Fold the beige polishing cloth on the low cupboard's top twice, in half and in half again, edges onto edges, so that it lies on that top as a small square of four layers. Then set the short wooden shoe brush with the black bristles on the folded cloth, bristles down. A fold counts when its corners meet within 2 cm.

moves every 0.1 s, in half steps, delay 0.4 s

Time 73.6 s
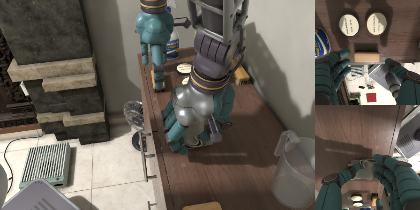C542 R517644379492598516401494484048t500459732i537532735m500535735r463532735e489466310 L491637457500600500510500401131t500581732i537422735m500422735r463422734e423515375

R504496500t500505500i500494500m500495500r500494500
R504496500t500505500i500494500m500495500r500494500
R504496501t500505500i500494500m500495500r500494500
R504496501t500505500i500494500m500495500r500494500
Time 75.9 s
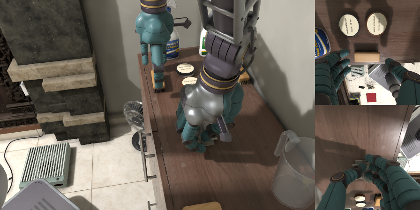C542 R523644379492598516401494484008t500481732i537502733m500517736r463503734e491469310 L491637457500600500511500401131t500581732i537422735m500422735r463422734e423515375

R493474501484500491500
R495476502485500494500
R495484502489500496500
hold
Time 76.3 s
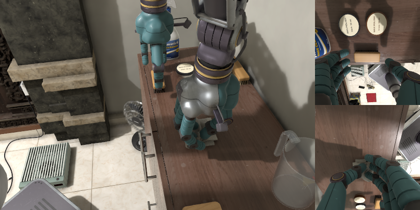C542 R522642380495599510401497484008t500481732i537502733m500517736r463502734e488464317 L491637457500600500511500401131t500581732i537422735m500422735r463422734e423515375

hold
R499496497
L498496499
R494496500
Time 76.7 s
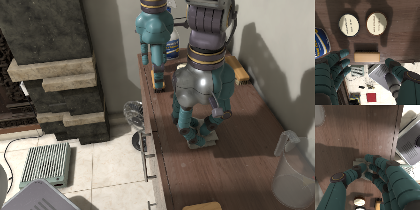C542 R521638380500600500401500485008t500482732i537502733m500517736r463502734e485458326 L491637457500600500510500401131t500581732i537422735m500422735r463422734e423515375

R478492500501498492500
R461488499502498486500
R450486501503500482500 Le500514504
R450490501503500482500e460460568
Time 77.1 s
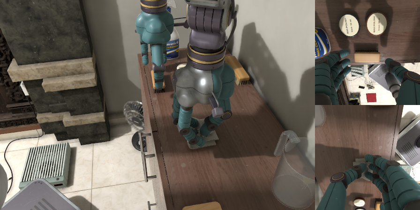C542 R521638380500600500401500485008t500482732i537502733m500517736r463502734e485458327 L491637457500600500511500401131t500581732i537422735m500422735r463422734e423515375

R462494502502500484500e466474564
R474498500500500489500
R477498499499500491500
R476500495499500493500
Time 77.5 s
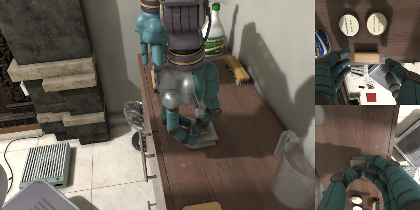C542 R516637380509600501402509484007t500482732i537502733m500517736r463502734e479451334 L491637457500600500511500401131t500581732i537422735m500422735r463422734e423515375

R474502494497500492500e493504527
R476502495499502491500e498506521
R470508494501500487500e513516501
R465510497500500483500e534528475
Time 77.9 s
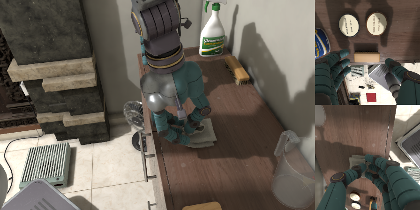C542 R511636380519598504403519484007t500482732i537502733m500517736r463502734e471445347 L491637457500600500511500401131t500581732i537422735m500422735r463422734e423516375

R464510498503500477500e545542469
R463508500506500474500e548554476
R463512500507500473500
R474508500505500483500
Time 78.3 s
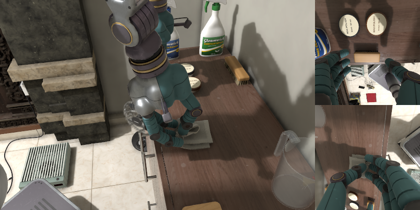C542 R505638379528596503405528484007t500482732i537502733m500517736r463502733e470445349 L491637457500600500510500401131t500581732i537422735m500422735r463422734e423516375

R487502501502498494500
L496496499
hold
hold
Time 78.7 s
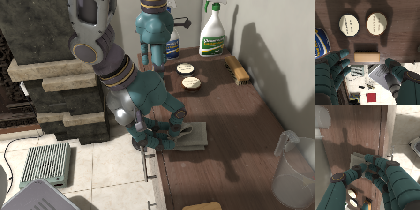C542 R500640379544590506411544486007t500482732i537502733m500517736r463502733e479455345 L491637457500600500511500401131t500581732i537422735m500422735r463422734e423516375

hold
hold
R502482501499494502500
R504468501496488505500
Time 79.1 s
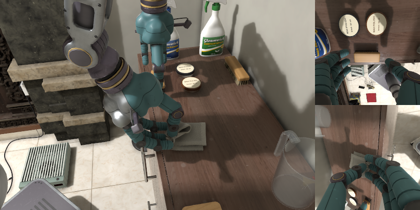C542 R498640380546588507413547485007t500482732i537502733m500517736r463502733e481457345 L491637457500600500510500401131t500581732i537422735m500422735r463422734e423516375

R506460502495484507500
R506458502493484506500
R507460503494484504500
R507460503494484504500
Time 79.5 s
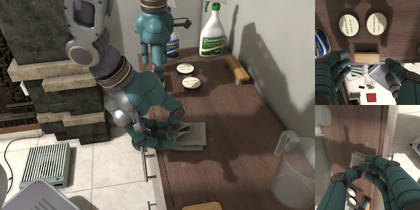C542 R499639380545589508413545482007t500482732i537502733m500517736r463502733e480456345 L491637457500600500511500401131t500581732i537422735m500422735r463422734e423516375

R506462502494484504500
R504466501494486504500i500499500
R501478503497492503500
hold
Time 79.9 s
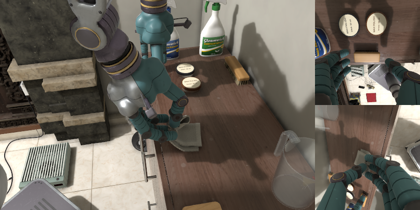C542 R500631380540591509414540470007t500482732i537502733m500517736r463502733e473445341 L491637457500600500511500401131t500581732i537422735m500422735r463422734e423516375

hold
hold
hold
hold
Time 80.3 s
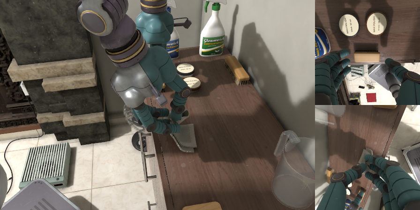C542 R502625381536593510415537461006t500483732i537501733m500517736r463502733e467438339 L491637457500600500510500401131t500581732i537422735m500422735r463422734e423516375

R510498502
R525500508500502500500
R532502511499504502500
R532500511
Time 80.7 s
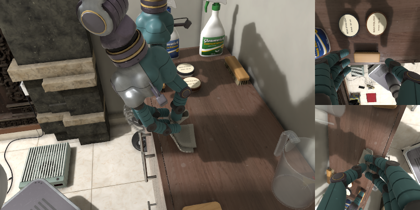C542 R502626381536593509415537461006t500483732i537501733m500517736r463502733e466438340 L491637457500600500510500401131t500581732i537422735m500422735r463422734e423516375

R530498510500502500500
R529498508500502500500
R529498508499502502500
R530500510499502502500
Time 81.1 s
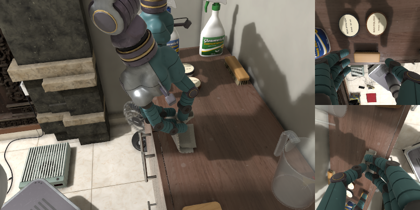C542 R507627383535593509414536463006t500483732i537501733m500517736r463502733e467439342 L491637457500600500510500401131t500581732i537422735m500422735r463422734e423516375

R530500510500504500500
R527498509
R516496504
R502496501
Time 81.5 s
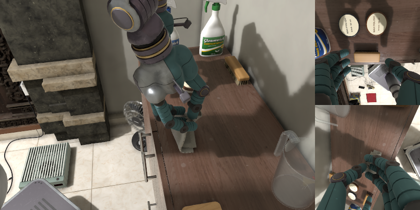C542 R513627384534594508413534464006t500483732i537501733m500517736r463502733e466439345 L491637457500600500511500401131t500581732i537422735m500422735r463422734e423516375

hold
hold
hold
R480496492501504498500
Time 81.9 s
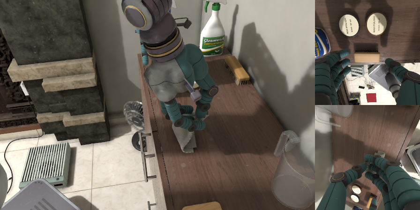C542 R519628386533594507412534465006t500483731i537501733m500517736r463502733e466440349 L491637457500600500511500401131t500581732i537422735m500422735r463422734e423516375

R462496487501506498500
R451496487503508497500
R451496487504508495500
R450502486505508493500
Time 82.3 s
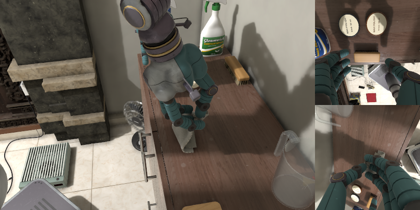C542 R519628386534594507413534466006t500483731i537501733m500517736r463502733e466441349 L491637457500600500511500401131t500581732i537422735m500422735r463422734e423516375

R451508489503508493500
R451514489504510491500
R452516491504510491500
R454520492504508489500
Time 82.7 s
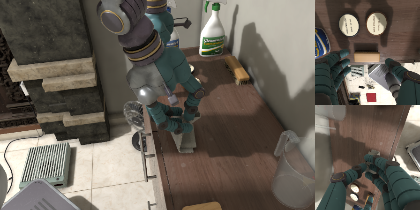C542 R511628383537593507412537471006t500483731i537501733m500517736r463502733e468440344 L491637457500600500511500401131t500581732i537422735m500422735r463422734e423516375

R455522493505506487500
R457528494505506487500
R459532494505506487500
R461534495505504487500
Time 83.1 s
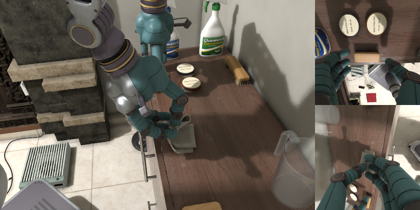C542 R500631381545589507413545479006t500483732i537501733m500517736r463502733e473446343 L491637457500600500510500401131t500581732i537422735m500422735r463422734e423516375

R461534495506504485500
R463534496503502486500
R465534497502500490500
R469532496501500492500
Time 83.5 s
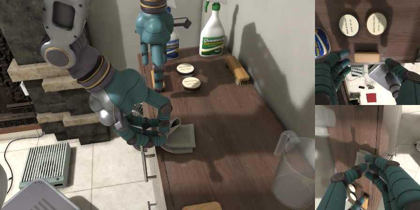C542 R491637380554584508418555485006t500483732i537501733m500517736r463502733e480459351 L491637457500600500510500401131t500581732i537422735m500422735r463422734e423516375

R473526498501500492500
R481514499
hold
hold
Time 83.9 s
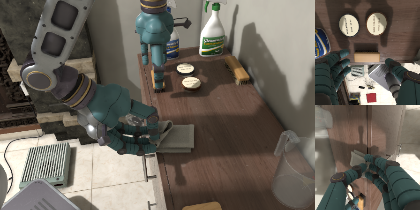C542 R485645380561578510423562488006t500483732i537501733m500517736r463502733e485478362 L491637457500600500510500401131t500581732i537422735m500422735r463422734e423516375

hold
hold
R498498499
R499498497
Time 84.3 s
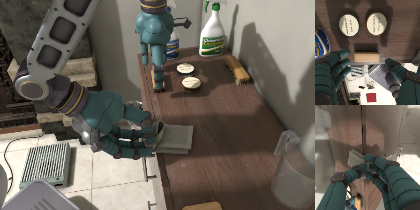C542 R482648380564576510425565488006t500483732i537501733m500517736r463502733e486488368 L491637457500600500511500401131t500581732i537422735m500422735r463422734e423516375

R499498497
hold
hold
Rt500503498i500504500m500495497r500503500
R500496500t500492500i500518502m500506499r500517502
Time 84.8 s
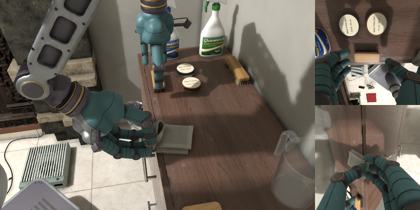C542 R482648379564577510424564488006t500483732i537501733m500517736r463502733e486488368 L491637457500600500511500401131t500581732i537422735m500422735r463422734e423516375

Rt500479501i500523501m500518499r500523501
R500494500t500476501i500529501m500521500r500530501
R500494500t500480500i500525500m500517499r500525500
R499496502t500490499
R500496500t500497500m500503500
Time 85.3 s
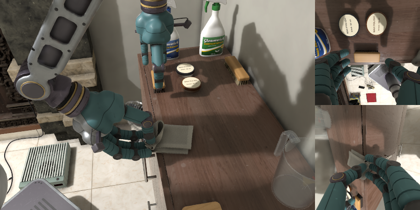C542 R482648379564577510424564488010t500481731i537507733m500519735r463506734e486488368 L491637457500600500510500401131t500581732i537422735m500422735r463422734e423516375

R500494500
R500494500
R500496500
R502496501
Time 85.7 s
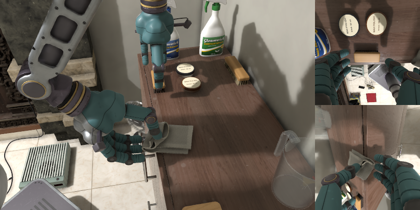C542 R483648379563577510424564488054t500457732i537538734m500540734r463538734e486487367 L491637457500600500511500401131t500581732i537422735m500422735r463422734e423516375

hold
R500494500
hold
R499494502
